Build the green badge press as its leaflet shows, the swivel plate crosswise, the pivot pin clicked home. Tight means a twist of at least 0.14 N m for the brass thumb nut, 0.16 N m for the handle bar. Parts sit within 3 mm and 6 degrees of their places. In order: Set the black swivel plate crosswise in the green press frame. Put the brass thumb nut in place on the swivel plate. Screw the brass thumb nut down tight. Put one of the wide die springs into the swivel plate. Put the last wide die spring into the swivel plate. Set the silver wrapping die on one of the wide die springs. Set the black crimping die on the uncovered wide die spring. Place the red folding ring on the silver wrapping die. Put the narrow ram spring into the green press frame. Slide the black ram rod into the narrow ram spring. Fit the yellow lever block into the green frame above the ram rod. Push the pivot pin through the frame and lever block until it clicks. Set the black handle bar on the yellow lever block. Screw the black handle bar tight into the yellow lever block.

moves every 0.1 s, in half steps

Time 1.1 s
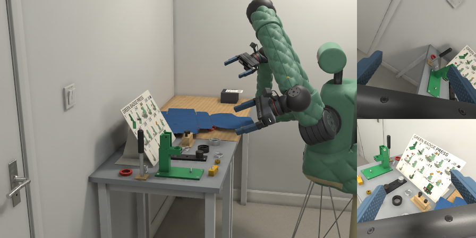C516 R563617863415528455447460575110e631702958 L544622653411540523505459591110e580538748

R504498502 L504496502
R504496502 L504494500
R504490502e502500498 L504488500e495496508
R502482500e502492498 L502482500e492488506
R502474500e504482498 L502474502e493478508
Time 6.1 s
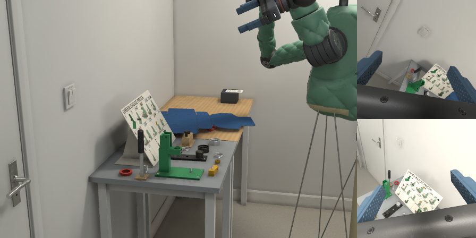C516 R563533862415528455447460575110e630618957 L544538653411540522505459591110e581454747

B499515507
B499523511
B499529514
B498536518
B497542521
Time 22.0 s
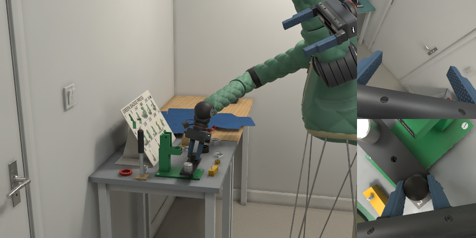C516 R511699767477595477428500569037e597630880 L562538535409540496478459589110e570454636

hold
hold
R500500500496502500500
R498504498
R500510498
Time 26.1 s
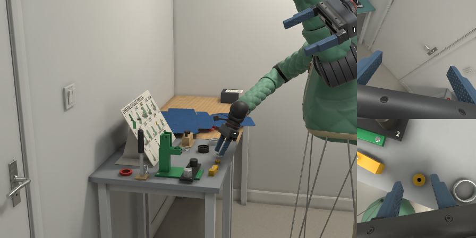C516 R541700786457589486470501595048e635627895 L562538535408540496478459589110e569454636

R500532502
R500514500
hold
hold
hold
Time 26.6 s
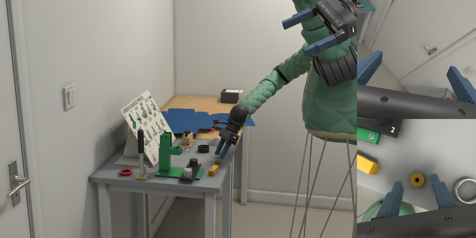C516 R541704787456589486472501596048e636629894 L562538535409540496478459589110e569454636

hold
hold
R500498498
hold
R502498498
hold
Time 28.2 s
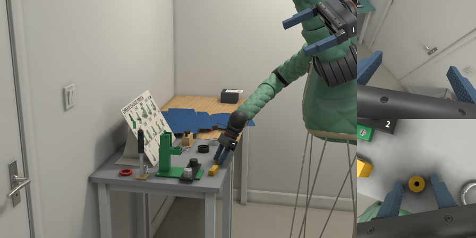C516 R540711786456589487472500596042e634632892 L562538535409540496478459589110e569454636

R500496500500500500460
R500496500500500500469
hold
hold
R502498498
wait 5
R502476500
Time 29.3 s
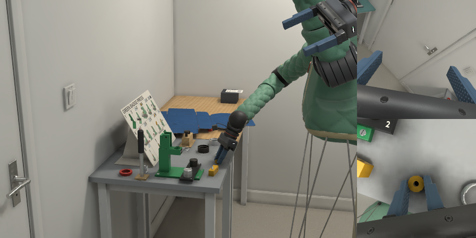C516 R539711786456589487472500596025e634632892 L562538535409540496478459589110e569454636

R500456496500498500500
R489442487502490500500
R476442473502482500500e458482499
R457440451500468500500e433486490
R440442434500454500500e413488482
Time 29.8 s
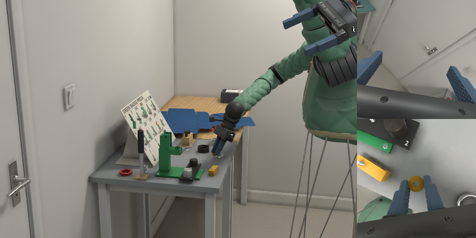C516 R534698781458589482459499591025e627628893 L562538535409540496478459589110e569454636

R429456422500448500500e398494472
R425470419500444500500
R427492416500442500500
R429508422498444500500
R442522434498452500500
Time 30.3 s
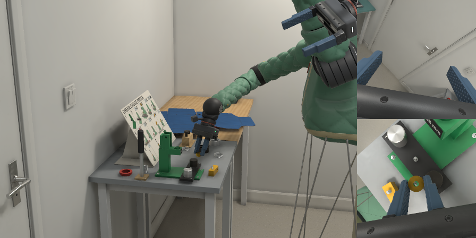C516 R517693762470589466424500565025e601628883 L561538535409540496478459589110e569454636

R453528447500462500500
R472534470500476502500e454510467
R489534487500488502500
R498520498
hold
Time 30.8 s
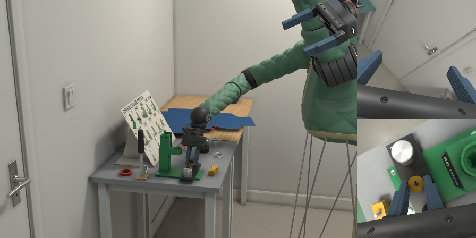C516 R508701752480589459410500544025e590630876 L562538535409540496478459589110e570454636

hold
hold
hold
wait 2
R504498504
hold
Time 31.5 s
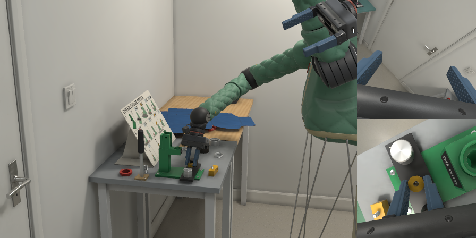C516 R507702753479589460410500545025e590630876 L562538535409540496478459589110e570454636

hold
R502496500
hold
R502500500
R502506500
R502512500
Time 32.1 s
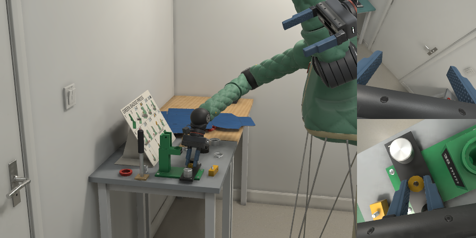C516 R508703753479589460410500545025e591631876 L562538535409540496478459589110e569454636

R502514500
R502510500
R502504500498500500500
hold
hold
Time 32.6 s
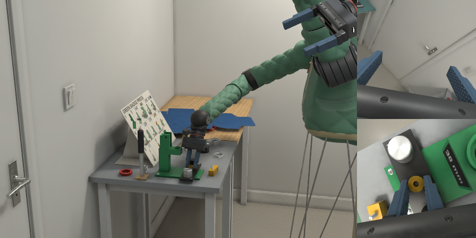C516 R508705753479589459410500544025e591632876 L562538535409540496478459589110e569454636

R500500500500534498500
R500500500500566498500
R500500500500584500500
R500500500498588500500
R500500500498598500500e509576451
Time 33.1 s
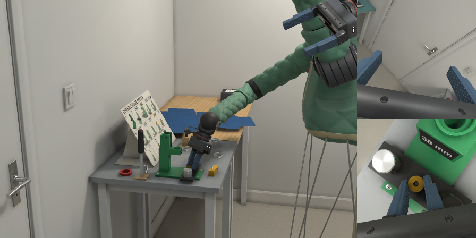C516 R508705753461589476446499584025e596643872 L562538535409540496478459589110e569454636

R500500500498606500500
R500500498498616500500
R498500500496624500500e483596397
R500500500496626500500
R500502500496618500500
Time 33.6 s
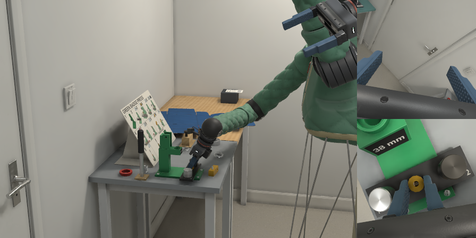C516 R508705753462589525553498585025e593665850 L562538535409540496478459589110e569454636

R500502500496606502500
R500502500496596502500e480546411
R500502500496576502500e442480468
R500502500498554502500e417430513
R500502500498540502500e415416523
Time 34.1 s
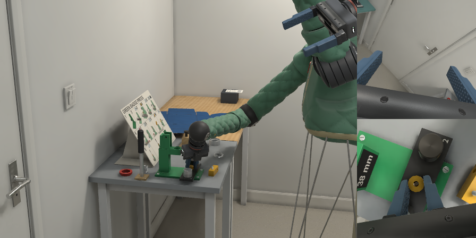C516 R508705753487589543595499531025e583668836 L562538535409540496478459589110e569454637

R500502500500538502500e427426517
R500500500500538502500e440438506
R500502500500540502500e450448501
R500502500500534502511e462460498 L504496502
hold
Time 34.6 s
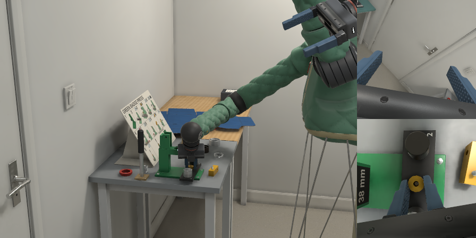C516 R508705753501589546600499499025e569653838 L562538535409540496478459589110e569454636

hold
R500500500
R502496500500478502500
R502494502498432502500
R502494502498392500500
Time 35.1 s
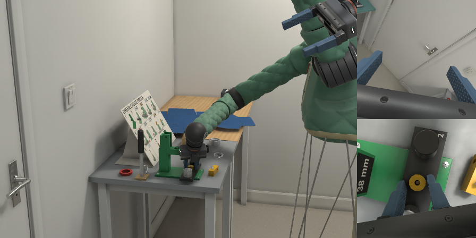C516 R507705753486589543595500530036e568649842 L562538535409540496478459589110e570454637

R502496504500378500500e495414574
R502498502500374500500
R500496502500372500500e517412583
R500496500498374500500
R500496500498374500500e527408576
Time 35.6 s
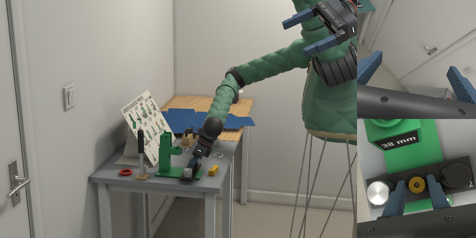C516 R507705753455589507515500599036e571627862 L562538535409540496478459589110e570454636

R504498500498382500500
R502496500498388500500e509406550
R504496498498398498500
R500494500498408500500e477404512
R500496500498420500500
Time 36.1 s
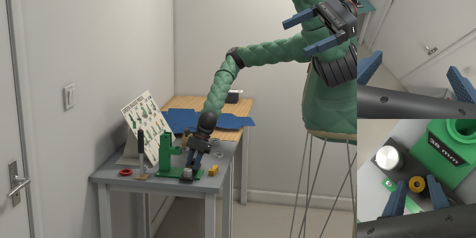C516 R508705753465589471435499576036e572604874 L562538535409540496478459589110e570454636

R502496500500426498500
R502496502500440498465
R500496502498470498500e471452482
hold
R502496500500500500500
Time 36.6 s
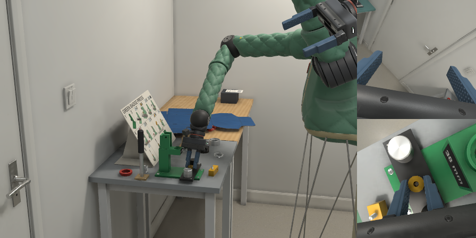C516 R508705753480589459410500544025e565588871 L562538535409540496478459589110e570454636

R502496500500512500500
R500498500500538500500
R500496500500560500500e531576512
R500496500498570500500
R500496500498580500500e522584495
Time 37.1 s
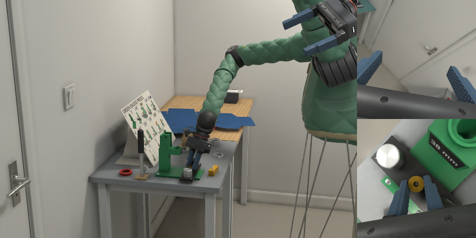C516 R507705753464589472437499578025e571602874 L562538535409540496478459589110e570454636

R500496500498592500500
R498498500498602498500e498588464
R498498500496614500500e484592445
R498498500496624502500
R498498500496624502500e473590422
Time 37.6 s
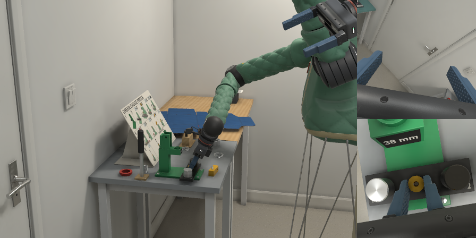C516 R508705753457589515530498595025e570625863 L562538535409540496478459589110e570454636

R498498500496624502500
R500498502496624502500e481584417
R500498502498620504500e479566423
R500498502498604504500e462512444
R500498502498584504500e463492460
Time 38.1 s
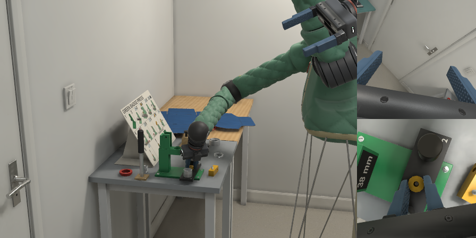C516 R508705753490589544597499525025e564640845 L562538535409540496478459589110e570454637

R500498502500564504500
R500498502500542504511
R500498502500522502500
R500498502500508502500
hold
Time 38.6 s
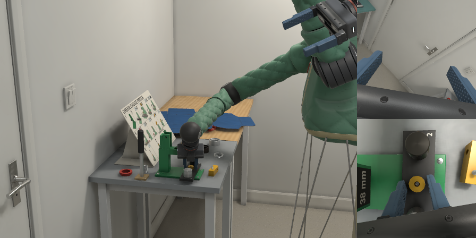C516 R508705754501589545600499499036e562642841 L562538535409540496478459589110e570454637

R502498500500482502500
R502498500498436502500
R500496502498396502500e489428547
R500496502500378500500
R500496502500374500500e504414566
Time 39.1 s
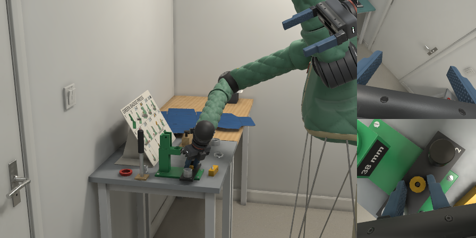C516 R507705753470589534575500566036e561630850 L562538535409540496478459589110e570454637

R502498500500374500500
R502496500498372500500e525412575
R502496498498376500500
R502496498498378500500e522408559
R502498498498386500500
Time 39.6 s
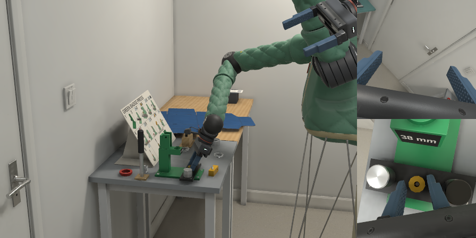C516 R507705753456589489474499596036e567609867 L562538535409540496478459589110e570454636

R502496500498392500500e491392523
R502496500498406498500
R500494500498416498500
R502498500498424498500e437376450
R500496502500444500500
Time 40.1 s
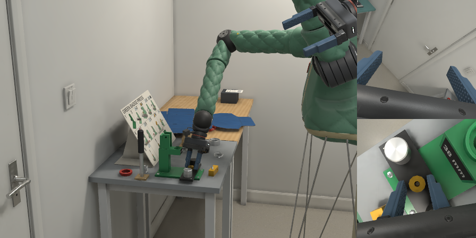C516 R508705752477589460413500550036e560581867 L562538535409540496478459589110e570454636

R498494502500474500500
hold
hold
hold
hold
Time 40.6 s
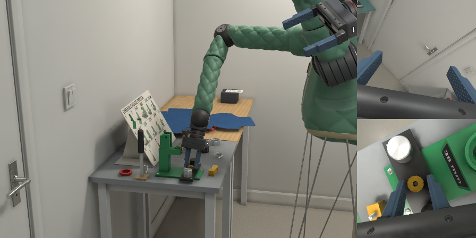C516 R507705753480589459411500545036e557574864 L562538535409540496478459589110e570453636

hold
R502498498
R504498498
hold
hold
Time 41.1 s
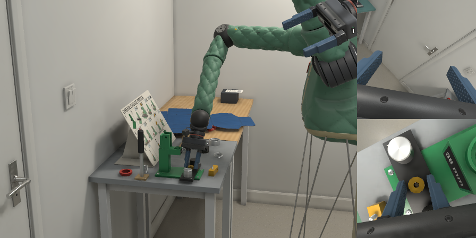C516 R507705752480589459411500545036e556574863 L562538535409540496478459589110e570453636

R502498502500500500465
hold
hold
hold
hold
R502498500500518500500
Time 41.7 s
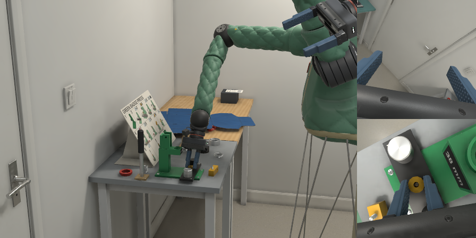C516 R507705752480589459411500545025e556574863 L562538535409540496478459589110e570453636

R502498500500548500500e540590538
R502498500500568500500
R500498502498578500500e542612523
R500498500496590500500e526604502
R500498500496600500500
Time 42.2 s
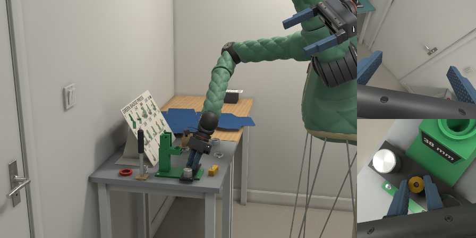C516 R507705753462589475443499582025e567599870 L562538535409540496478459589110e570454636

R498498502498612500500e496602462
R498498502496622500500e480594445
R498498502496624502500
R500498504496624502500e477590427
R500498504496626504500
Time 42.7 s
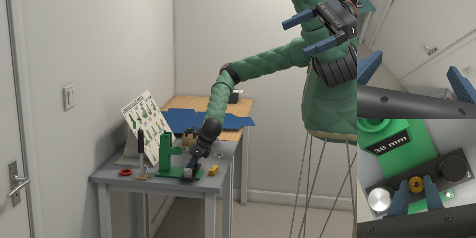C516 R507705753462589524551498586025e563623857 L562538535409540496478459589110e570454636

R502498506498626504500e483578429
R502498506498610504500e476538441
R502498504498594504500e481524455
R502498504500572504500
R502498504500552502511
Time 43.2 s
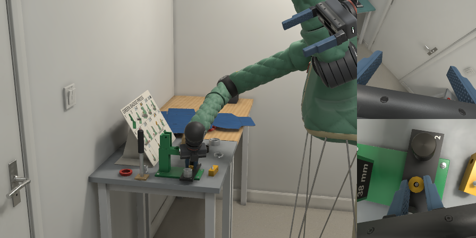C516 R508705754495589545599499512025e559635844 L562538535409540496478459589110e570454637

R502498504500528502500
hold
R502498502
R502498502500494500500
R500498500500456500500
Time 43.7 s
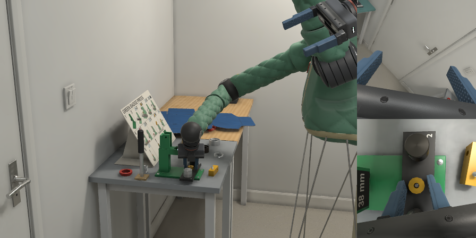C516 R508705754500589545600500500036e560637842 L562538535409540496478459589110e570454636

R498498500500408500500e488440533
R498496500500382502500
R500496500498378500500e502418560
R502498500498376500500
R502496500500374500500e520416569
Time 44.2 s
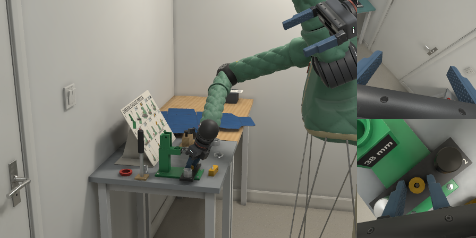C516 R507705754463589525556500583036e560619856 L562538535409540496478459589110e570454637

R504498498500374500500e524414567
R502496498498376500500e524410559
R502498498498382498500
R504496498498390498500e500398528
R504496498498400498500e478392501
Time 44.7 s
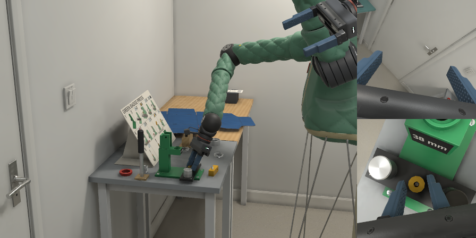C516 R508705753460589479453499588036e564596869 L562538535409540496478459589110e570454636

R502496500498416500500e458384477
R502498500498426498500
R502496502498434498465
R500494502500460500500
hold
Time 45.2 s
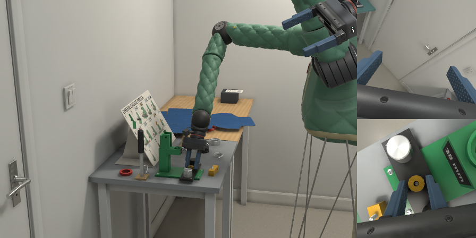C516 R508705753479589460412500547032e554569860 L562538535409540496478459589110e570454636

R502498502
R502498502500506498500
R502498500500530498500e522556527 Le489502509
R502498500500554500500
R502498502498568500500e551618545
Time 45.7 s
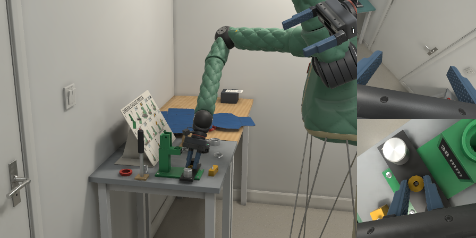C516 R508705753472589465421499561025e560580866 L562538535409540496478459589110e570454637

R502498502498576498500
R500498500498590498500e522606501
R500498500498604500500e509606483
R498498500496614500500e491600460
R498498500496622500500e480596445
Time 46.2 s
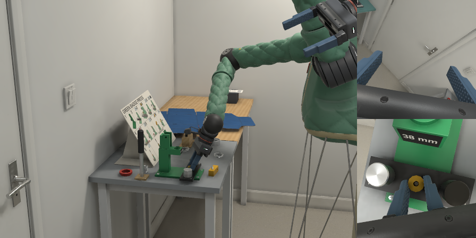C516 R508705753456589493481498598025e564606866 L562538535409540496478459589110e570454636

R498498502496626502500e474592434
R500498502496626504500
R500498504496626504500e483588429
R500498504498624504500
R502498504498610504500
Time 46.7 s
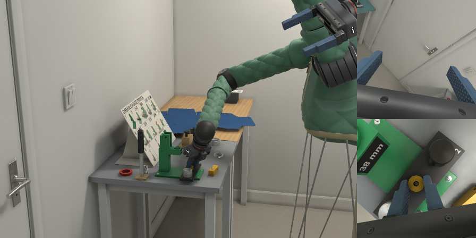C516 R508705753474589536579499561025e559629849 L561538535409540496478459589110e570453637

R502498504498590504500e503560456
R502498504500568504500
R502498504500548502511
R502498504500526502500
hold
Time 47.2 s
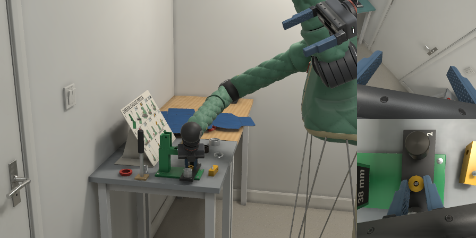C516 R508705753501589545600499500030e561639842 L562538535409540496478459589110e570453637

hold
R500498500500488502500
R500498500500446500500
R500498502500402500500e488436539
R500496502500380500500
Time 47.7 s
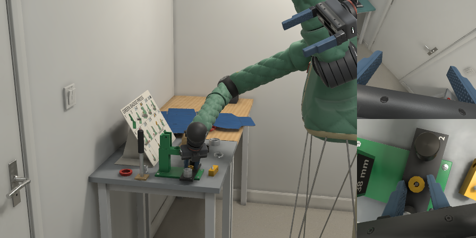C516 R508705754489589544597500525036e559632846 L562538535409540496478459589110e570453636

R502496500500376500500e504418562
R502496500498376500500
R502496500498376500500e523416571
R502498500498374500500
R502496498498376500500e522408559
